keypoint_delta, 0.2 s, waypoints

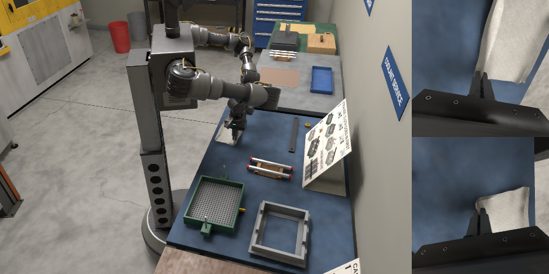R 130 1063 1340, 0 100 0, -93 0 37, 3. L 186 1064 1486, 0 100 0, -93 0 37, 3. Base. Camera 1954, -2 62 79, 100 3 0

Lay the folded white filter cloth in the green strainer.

R501501499496500502505500499 L500500498497500503505500500 B500500500
